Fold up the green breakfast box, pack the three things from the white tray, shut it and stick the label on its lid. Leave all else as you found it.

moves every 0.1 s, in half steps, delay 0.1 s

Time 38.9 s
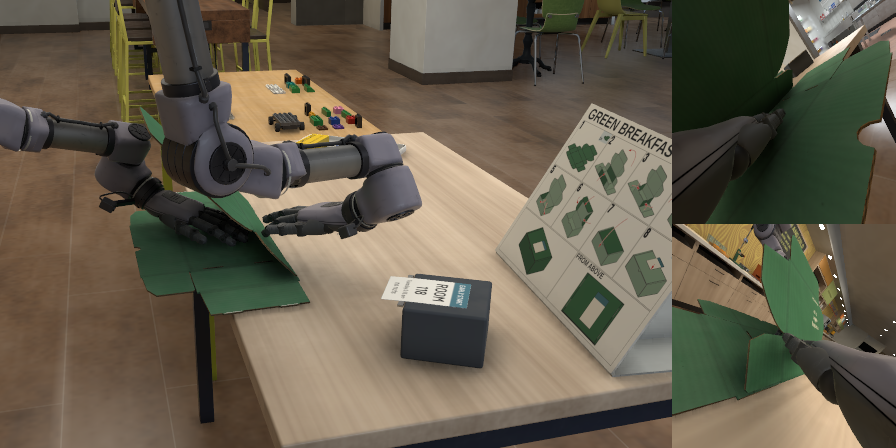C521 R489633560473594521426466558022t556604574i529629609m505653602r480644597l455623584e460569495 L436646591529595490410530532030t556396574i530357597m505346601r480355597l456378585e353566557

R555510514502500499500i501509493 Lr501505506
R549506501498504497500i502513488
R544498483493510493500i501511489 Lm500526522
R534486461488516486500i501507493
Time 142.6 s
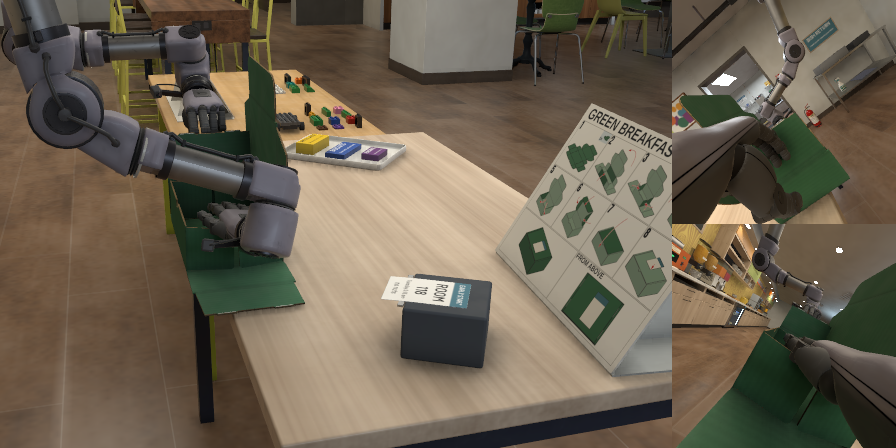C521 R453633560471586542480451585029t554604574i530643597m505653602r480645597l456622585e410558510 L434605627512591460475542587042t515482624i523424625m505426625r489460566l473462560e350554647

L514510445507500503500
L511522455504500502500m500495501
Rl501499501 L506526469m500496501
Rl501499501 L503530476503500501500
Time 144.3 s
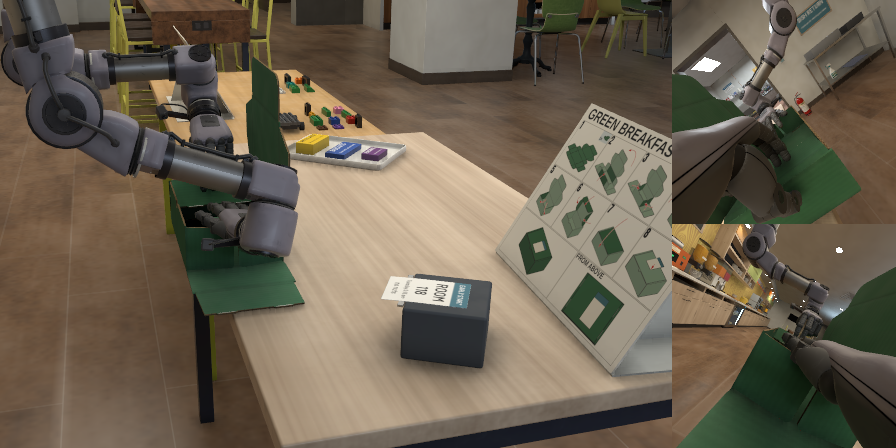C521 R453632561471586542480451585030t557603575i530643597m505653602r480645597l456622585e410558510 L439617613508596474474527593038t515479624i523427625m505425624r489460564l473462558e359559621

Rt499500500 L509518492524500508500l500500498
Rt499501500 L502520496515500504500m500501500r500499498l500499498
Rt501500500 L498520501509500503500t500492499r500499500l500499500
Rt500500501 L497520499507500503500t500489499i500502500m500502500
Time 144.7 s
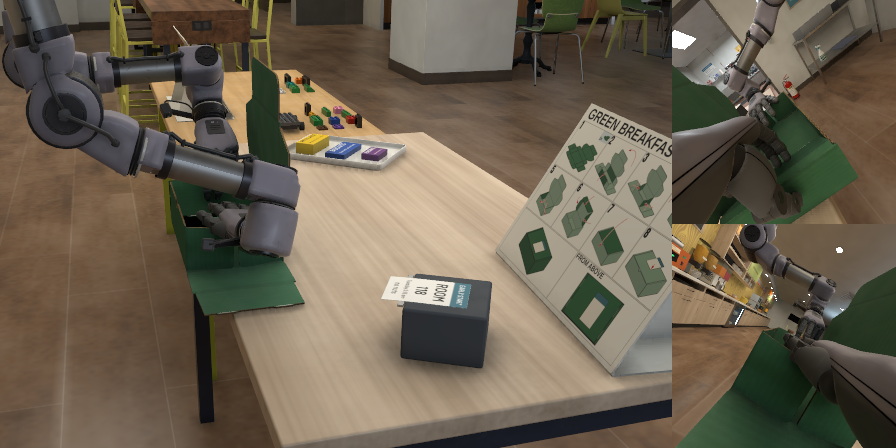C521 R453632560472586542479451585029t555604574i530643597m505653602r480645597l456622585e410558510 L441620612503599490473511596039t515481624i523427625m505426624r489460561l473462555e364559611

L497518499506500501500t500489499i500504500m500503500
Lt501489499m500504500
Lt501487498i500505499m500504499l500500499
Rt500500501 Lt501486497i500506499m500505499r500500499
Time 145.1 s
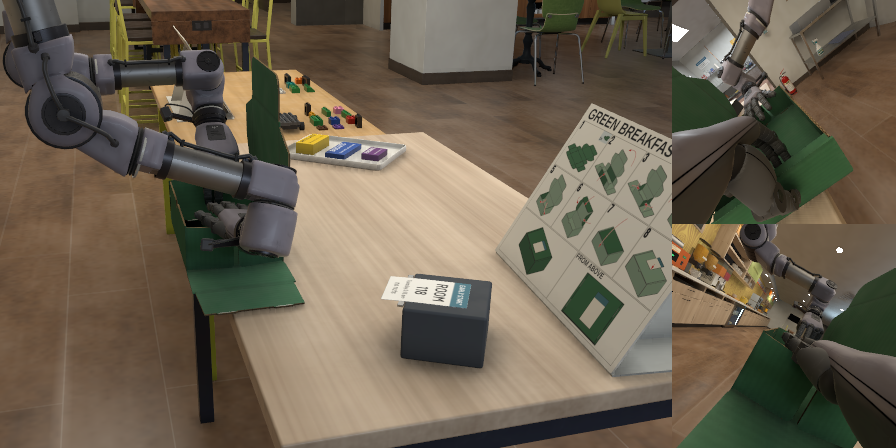C521 R453632561472586542480451585030t557604574i530643597m505653602r480645597l456622585e410558510 L441622613502600493472507596034t515478624i523429625m505428624r489459562l473461556e364559610

Lt501484497i500506499m500505499
Rt500500501 Li500506499m500505499r500500498l500500498
Lt502483496r500499497
L497504495498500501500t501487497i500503499m500502499l500499498
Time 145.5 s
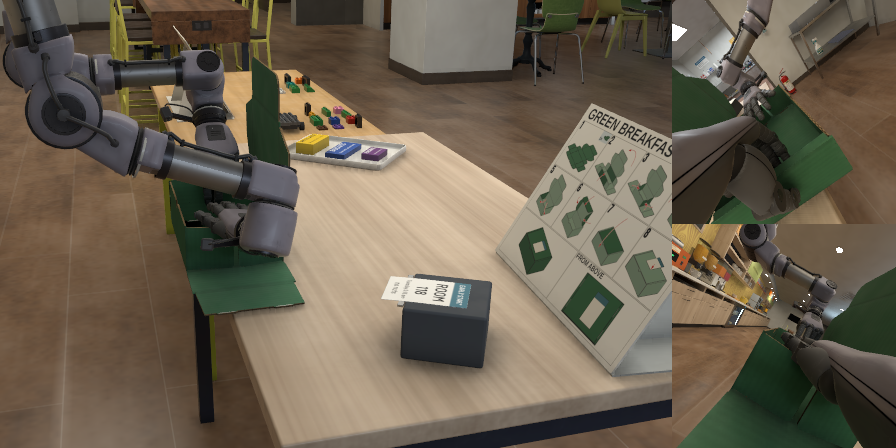C521 R453632561472586542480451585030t558603574i530643597m505653602r480645597l456622585e410558510 L441623613502600494472506596030t515477624i522431625m505431624r488459560l473461555e364559610

Lt501490498i500501500m500500501r500499497l500499498
Rt497501501 L498504494t501492499m500499501
Rt496501501 L498504497t502479494i500507498m500505498r500501500
Rt497501500 L496504498t502477493m500507497l500500501
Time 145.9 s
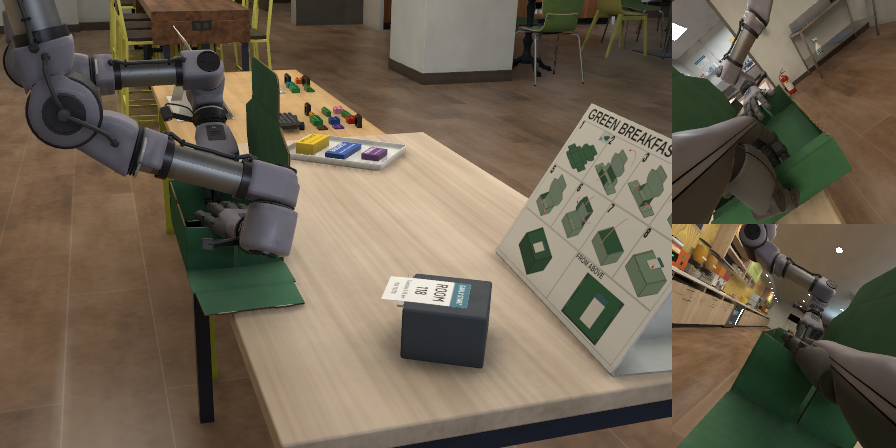C521 R453632561472586542480451585030t557603574i530643597m505653602r480645597l456622585e410558510 L441623613502600494472506596030t515476624i522431625m505431625r488458557l472460552e364559610

Rt499500500 L494504499t503475493i499510498m500509498r500500502
Rt498501500 L496502498t503476493
L496500498500500500500t503475492i499508498m500506498r500500501
Lt504473491i499508498m500507498
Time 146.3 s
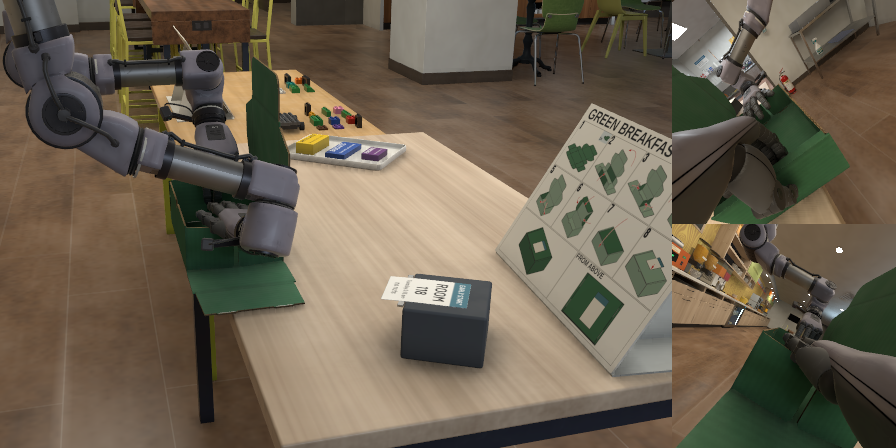C521 R453632561472586542480451585029t555604574i530643597m505653602r480645597l456622585e410558510 L440623614502600494472506596019t514472623i522437624m505437623r488458558l472460553e364559611

Rt499500501l501500500 L495500496t504472490i499508498m500507498
Rt499500501l501500500 L496500498498500501500t504471489i499508498m500506498
Rt499500501l501500500 L496500498t504470488i499508498m500507498
Rt500500501l501500500 L494500499498500501500t505468487i499508498m500507498
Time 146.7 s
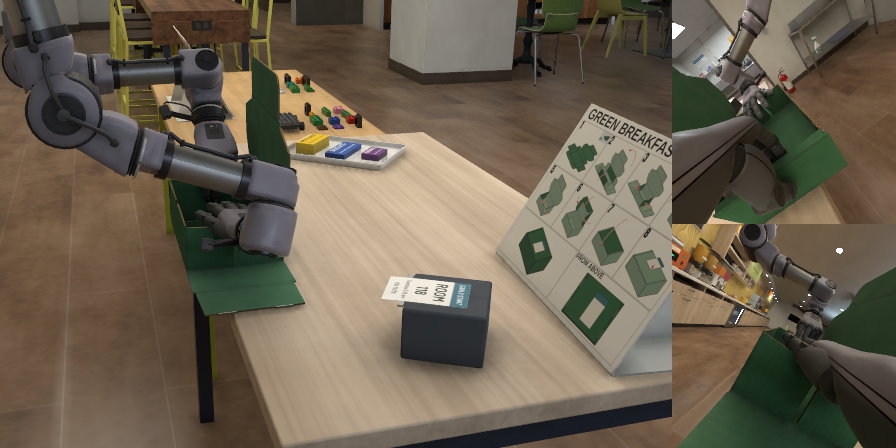C521 R453632561472586543480451585030t557604574i530643597m505653602r480645597l456622585e410558510 L440622615502600495472505596012t514468624i521442623m505442622r488458558l472460553e364559610

Rl501500500 L494500499t505467486i499509498m500507498r500501500
Rt499500501l501500501 L494500499t505466484i499509497m500507497
Rt498500501l501499501 L494500499490500499500t506465483i499508497m500507498r500501499
Rl501500501 L494500502478500496500t506465482i499508496m500507497l500500499
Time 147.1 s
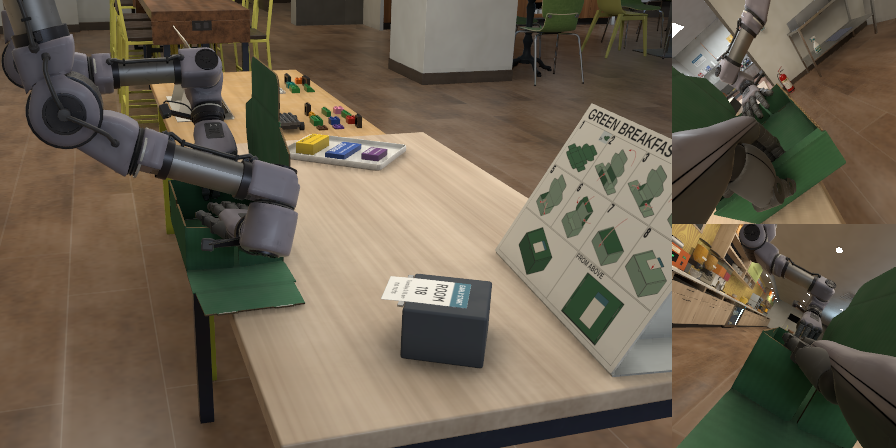C521 R453632560471586542480451585030t556604574i530643597m505653602r480645597l456622585e410558510 L439622616502600496472504596004t514465624i521446623m505446622r488457558l472460553e363559611

Rt497501500l501500501 L495500503471500493500t506464481i499509496
Rt499500500l501500500 L493500504471498493500t506463481m500508496r500501499
Rl501500500 L494500506469498494500t506462480i499510496
Rl501500500 L494500506468498492500t507462479i499511495m500509495
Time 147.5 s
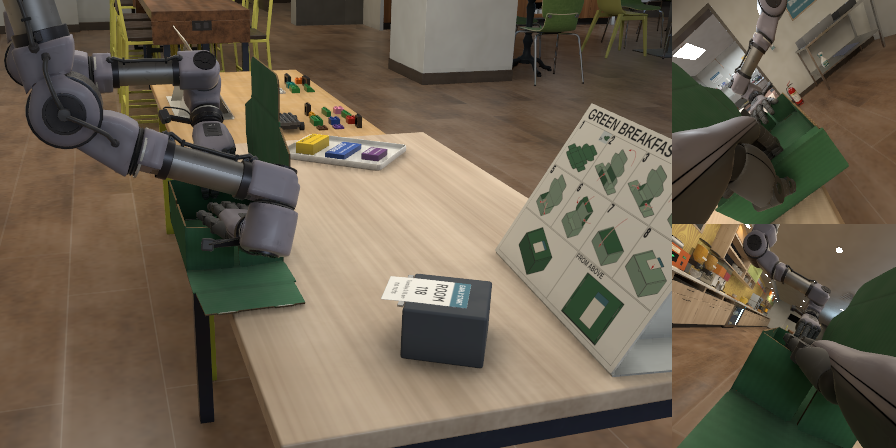C521 R453632560472586542480451585029t554604574i530643597m505653602r480645597l456622585e410558510 L439622616507598480474521594004t514465624i521446623m505446623r488457558l472460552e361559621

Rl500501499 L496500505469498494500t507461478i499512494m500510494
Rl500501498 L496502505469500494500t507461478i499513494m500511493r500501498
Rt501500501l500501498 L496502505469500494500t507460477i499514493m500513492r500500498l500500499
Rl500501498 L495500503469498494500i499516493
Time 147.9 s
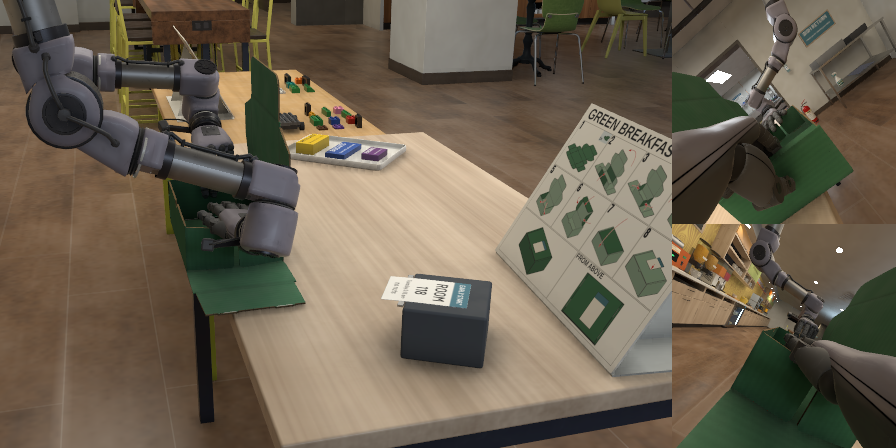C521 R453632560472586542479451585029t553604574i530643597m505653602r480645597l456622586e410558510 L439622616512591459476542587005t514464623i521444624m505444624r488457559l472460552e361559631

Rl500501497 L496498501487498499500t508460477i499518492m500515491l500499499
Rt500500501l500502497 L498498497511500505500
Rl500502496 L498496494524500508500
Rt500499500l500502496 L500498493527500508500t508462478i498519491m500517489r500500499
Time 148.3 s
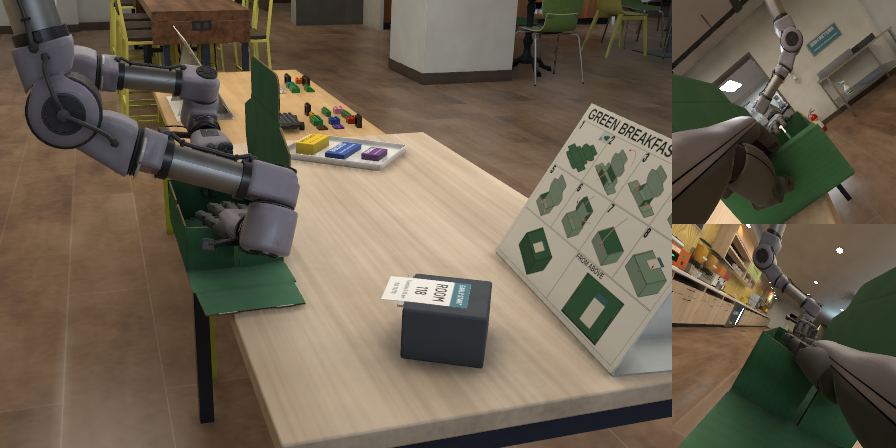C521 R453632560472586542479451585029t556604575i530643597m505653602r480645597l456621587e410558510 L439622617513588455475547585005t514462623i521442624m505443625r488457556l472460551e361558634

Rt498501500l500502496 L499500491528502510500
Rl500503495 L499500491532502512500t507465479i498520490m500519488
Rl500503494 L499502491532500512500
Rt500500501l500504493 L501502490532500512500
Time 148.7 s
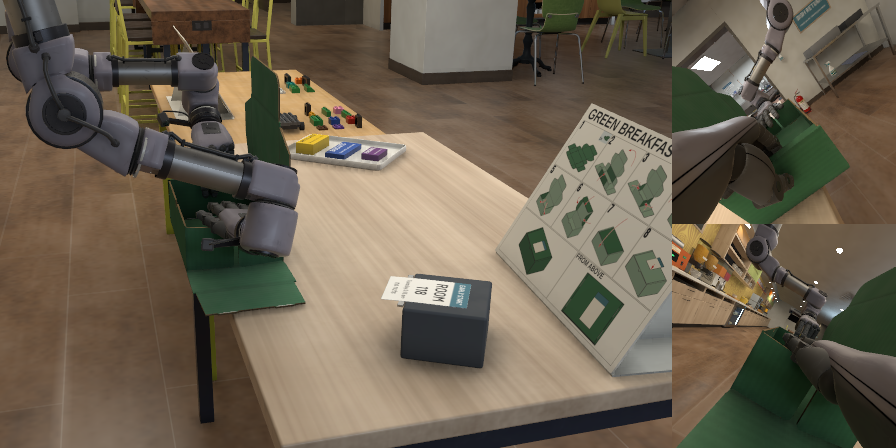C521 R453632561472586542479451585029t556604574i530643597m505653602r480645597l456621586e410558510 L439621617508597475473526593003t514459622i521441625m505442625r488458553l472460551e360559624

Rt501499500l500503494 L499502491524502511500
Rt501499500l500503493 L498502494512502507500
Rt498501501l500503493 Li499518492m500517490
Rl500503493
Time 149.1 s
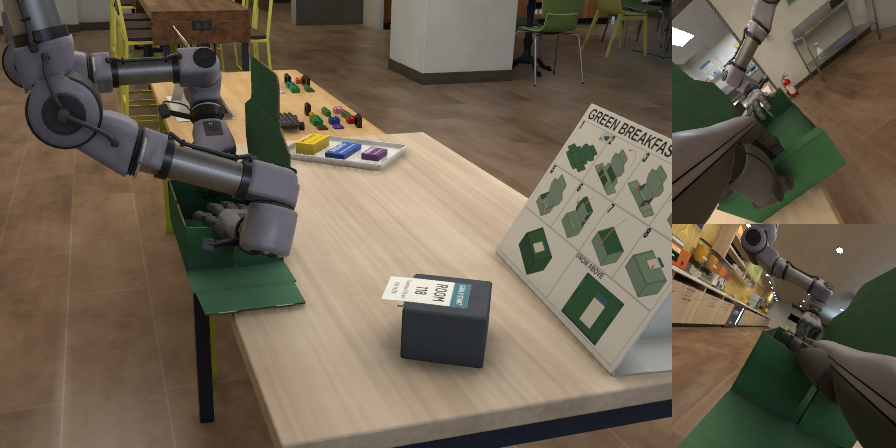C521 R453633560472586542479451585031t559602574i530643597m505653602r480645597l455625581e410558510 L439621616503600491472510596003t514461622i521443624m505443624r488457555l472460551e362559615

Rl500501497
Rl501500499
Rt499500500l501499501 L497500499497500499500
Rl501499502 L497500499491500497500
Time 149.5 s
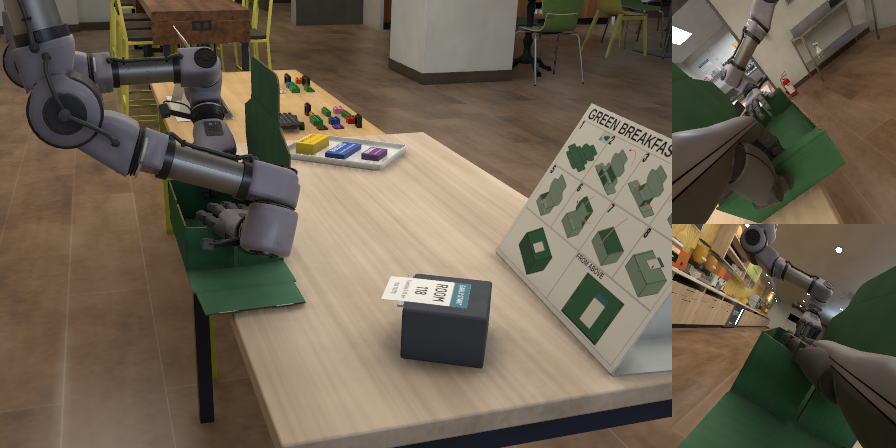C521 R453633560471586542480451585029t555604574i530643597m505653602r480645597l455627576e410558510 L439621616502600491472509596003t514461622i521443624m505443624r488457555l472460551e362559614

Rl501499503 L496502501485500496500
Rl501499504 L496502501482500495500
Rt501499501l501499504 L496502501482500495500
Rl501498503 L496500501482500495500
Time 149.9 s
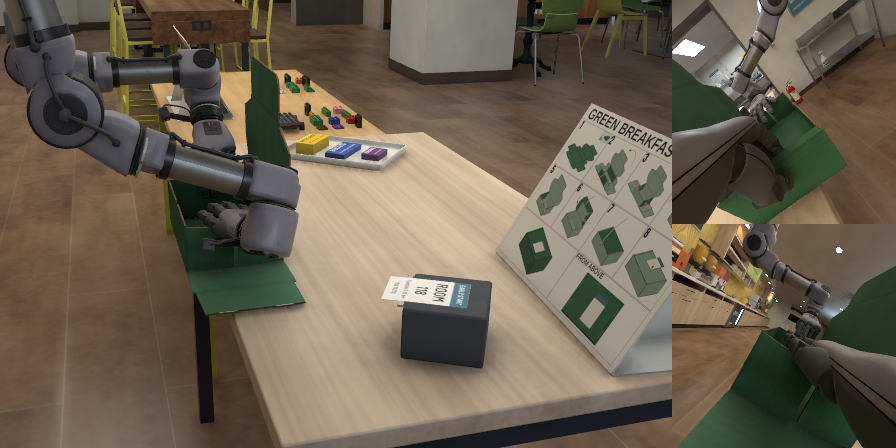C521 R453633560471586542480451585028t553605574i530643597m505653602r480645597l455626578e410558510 L439621617505598482473519594003t514461622i521443624m505443624r488457556l472460551e361559620

Rl501499502 L497500499482500495500
Rl501499502 L497502499482498495500
Rt502499500l501499503 L497500499492498498500
Rl501499502 L498500497504500502500
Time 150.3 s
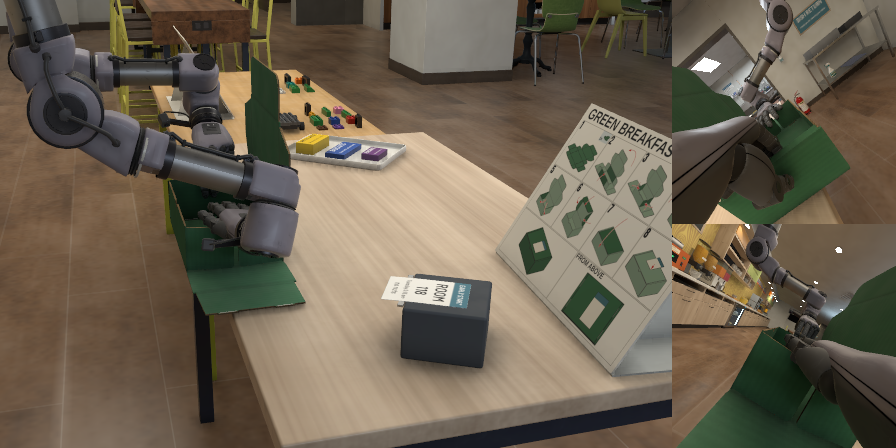C521 R453632561471586542480451585029t553605575i530643597m505653602r480645597l455625581e410558510 L439621617509595470474531591003t514461622i521443624m505443624r488456556l472460551e360559627

Rl501497504 L498500494511500505500
Rl502497504 L498500494514500507500
Rt503499501l501497504 L498500494516500506500
Rl501498503 L498502494516500506500
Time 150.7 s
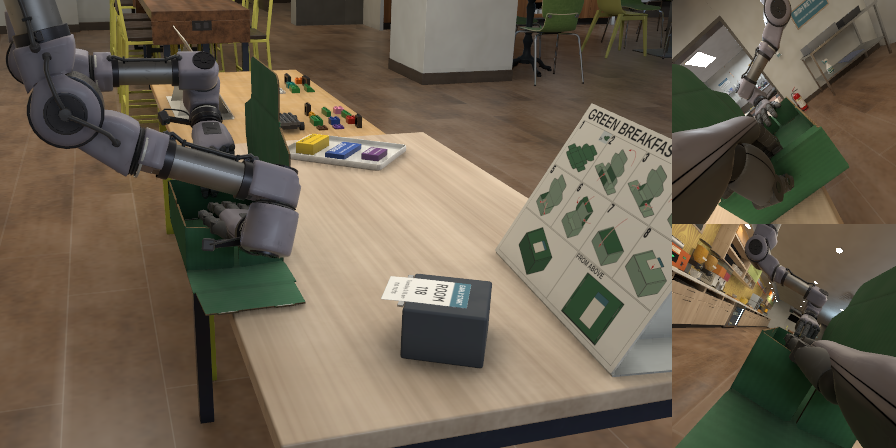C521 R453632561471586542480451585029t552605574i530643597m505653602r480645597l456622585e410558510 L439621617507597477473524593003t514461622i521443624m505443624r488457555l472460551e360559623

Rt503499501l501499502 L498502494516500506500
Rt504498500l501499501 L499502496516500506500
Rt504498500l501499501 L498502497513500506500
Rt501500500l501499501 L498500497
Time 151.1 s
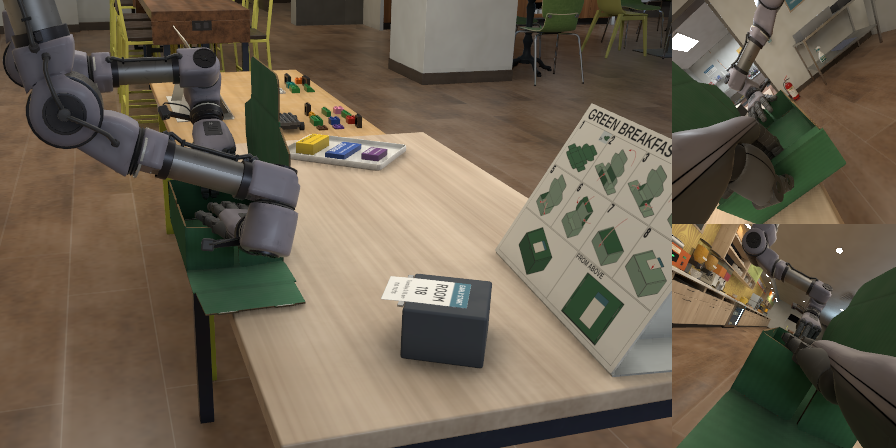C521 R453632561472586542479451585030t558603575i530643597m505653602r480645597l456621587e410558510 L439621617503599489473512595003t514461622i521443624m505443624r488457555l472460551e362559616

Rt500500501l501500500
Rt502499500l501500500
Rt501499500l501501499
Rt501499500l500501498 L497504499
Rt499500501l500501498 L497510499503500501500
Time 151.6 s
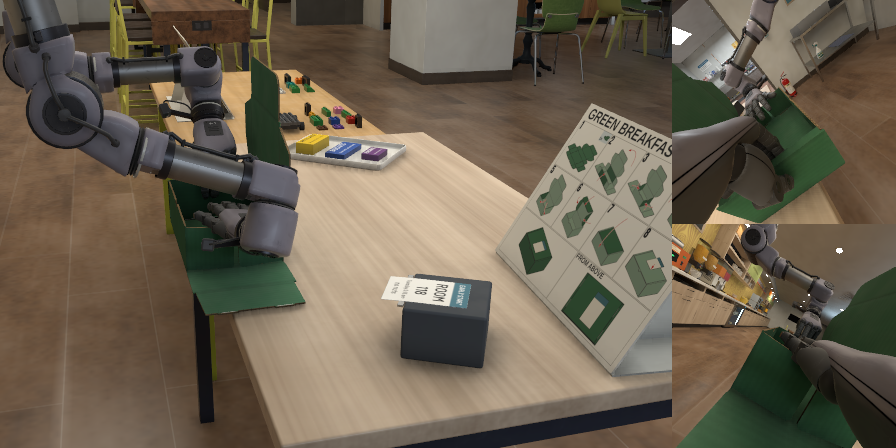C521 R453632560472586542479451585031t560602574i530643597m505653602r480645597l456620587e410558510 L439621616502600491473509596003t514461622i521443624m505443624r488457555l472460551e362559614

Rt497501501 L496512498506500501500
Rt498501501l501499501 L496516498507498503500
Rt499500500l501500500 L496518498
Rt498500500l501500500 L496516498503500501500
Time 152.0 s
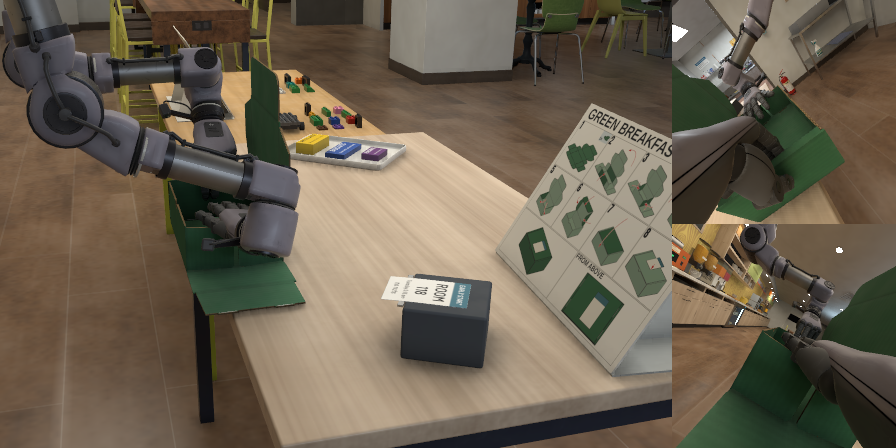C521 R453632561471586542480451585030t557604574i530643597m505653602r480645597l456621585e410558510 L439622616502600494472506596002t514461622i521443624m505443623r488457555l472460551e363559613

Rt500500501l501501500
Rt497501501l501501500
Rl501500501
Rl501500500 L497518499t505470484i499514494m500512494
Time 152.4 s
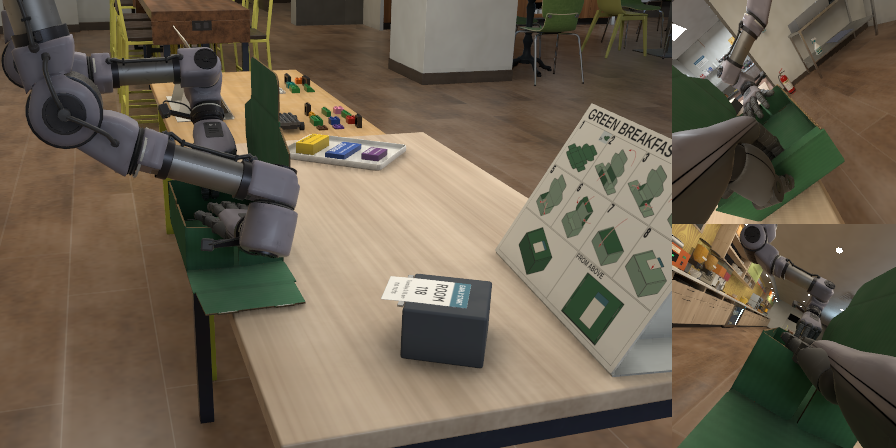C521 R453632561472586542480451585030t557604574i530643597m505653602r480645597l456622585e410558510 L439622616502600495472506596002t514461622i521443624m505443623r488457555l472460551e363559612

Rt498500500l501500500 L497520499t504476489i499511496m500509496
Rt499499500l501500500 L497524499t504480491i499508497m500507497
Rl501500501 L497526499t503483493i499507497m500506497
Rt500499500l501500501 L494526499t502485494i500506498m500505498
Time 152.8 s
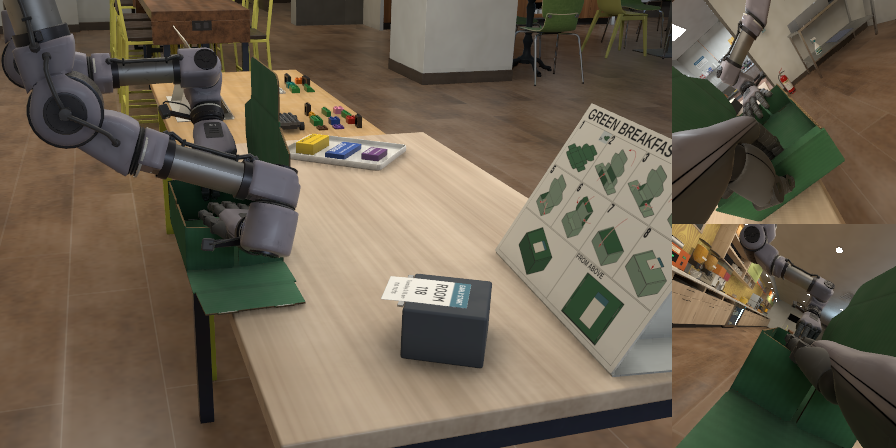C521 R453632561471586542480451585028t551605574i530643597m505653602r480645597l456622585e410558510 L439622616503600495473506596003t515462622i521443624m505443623r488457555l472460551e363559612

Rt503498500l501500501 Lt502486496i500505499m500504499
Rl501500501 Lt502487496i500504499
Rt504499501l501501499 Lt502487496m500503499
Rt506499501l501500500 Lt502488496i500503499
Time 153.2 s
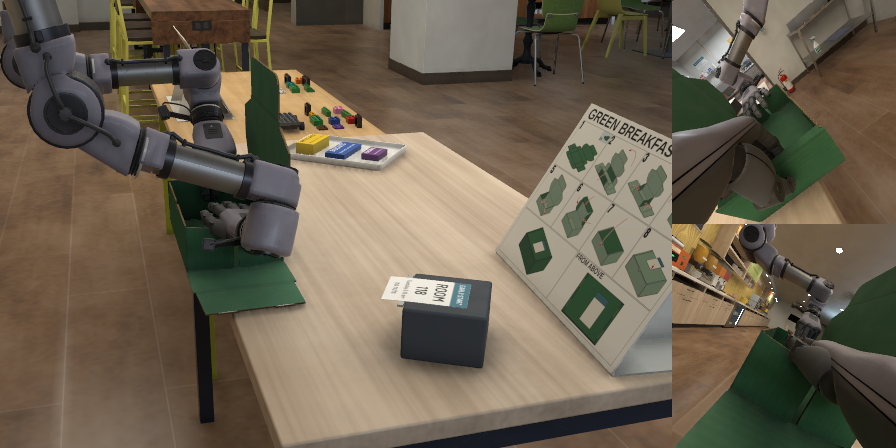C521 R453632560471586542479451585029t551604574i530643597m505653602r480645597l456623585e410558510 L439622616504600495473506596005t515463623i521444624m505444623r488457554l472460551e362559612

Rt504499501l501500500 L494524502m500502499
Rt503499501l501499501
Rt501500501l501500500 L494526502t501488496
Rl501501499 L494528502
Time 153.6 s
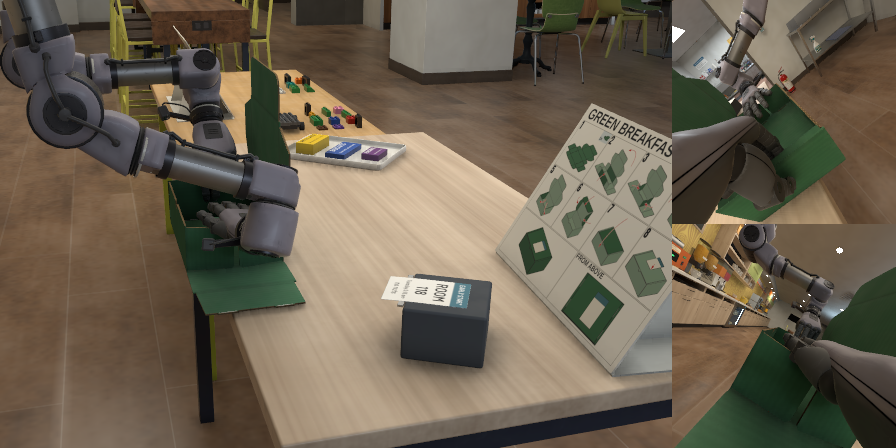C521 R453632560472586542479451585029t555604574i530643597m505653602r480645597l456621587e410558510 L439623616504600496473505596005t515463623i521443624m505443623r488457554l472460551e362559612

Rt501499500l500502498 L494530502
Rt502499500l500502497 Lt501489496
Rt501500500l500502497
Rl500501498
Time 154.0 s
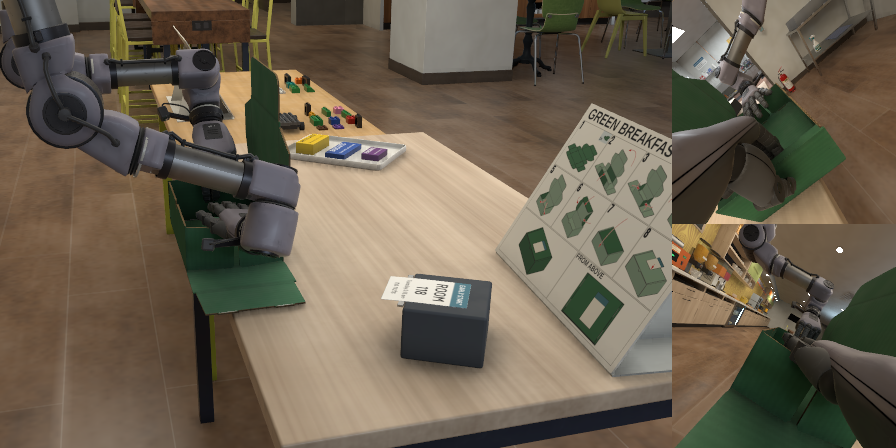C521 R453632560472586542479451585030t557604574i530643597m505653602r480645597l456621587e410558510 L440623616505600496473505596005t515464623i521444624m505444623r488457553l472460551e362559612

Rl500502497 Li500502499
Rt500500501l500502497
Rt499500501l500502496 L492526503t503476491i499508497m500507497r500500504l500501501
Rt499500501l500502495 L492518503494498509500t505463481i499515493m500514493
Rt500500501l500503494 L492512503493498507500t506461478i499517492m500515492r500500503
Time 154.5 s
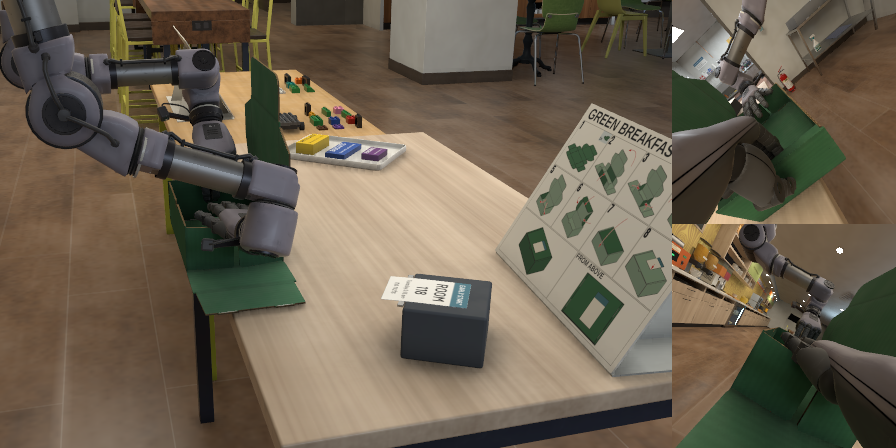C521 R453632560472586542479451585030t558603574i530643597m505653602r480645597l456622586e410558510 L440623616505600496473505596004t515463623i521444624m505444623r488457554l472460551e362559611

Rl500503494 L494506502493500507500t506461477i499518492m500516491
Rt500500501l500503494 L496500501493500507500t506461477m500517491l500499499
Rt498500501l501501497 L496494501493498504500i498519491r500500501
Rl501500500 L496494501489498502500m500517490
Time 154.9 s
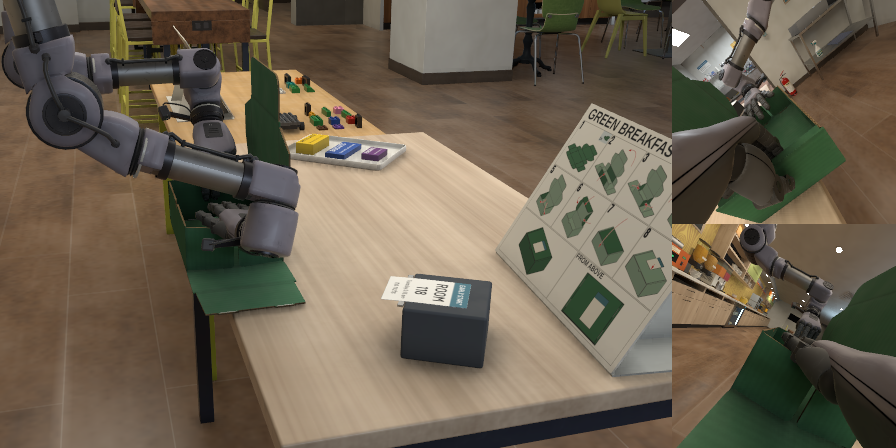C521 R453633560471586542480451585030t558603574i530643597m505653602r480645597l455625578e410558510 L439622616504600492473509596003t514462623i521444624m505444624r488457555l472460551e362560614

Rt499500501l501499502 L495498503486500500500
Rt497501500l501499503 L493500504482500498500
Rl501499503 L493500504480498499500
Rl501499503 L495500503479498497500
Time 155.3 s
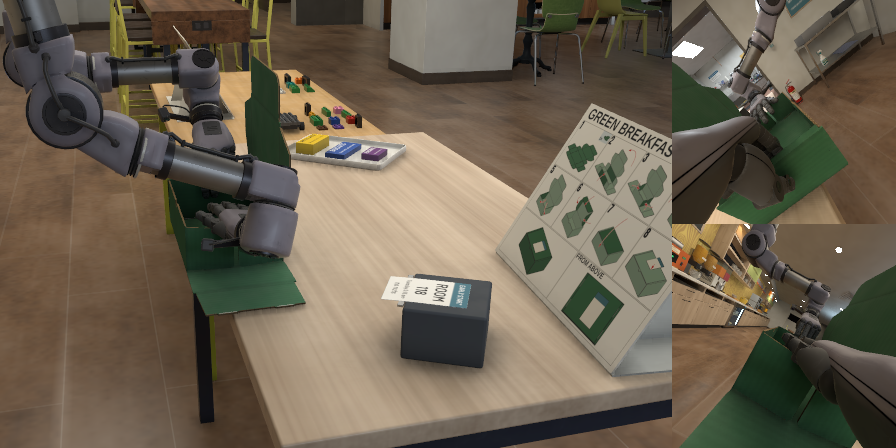C521 R453632560471586542480451585029t555604574i530643597m505653602r480645597l455624580e410558510 L439621616506598482474519595003t514463623i521445624m505445624r488456557l472460551e361560619

Rl501499502 L496500505479498497500t508460476
Rt499500500l501499502 L496500505479500497500
Rl501499502 L496502505479500497500
Rl501499502 L497500502487498499500
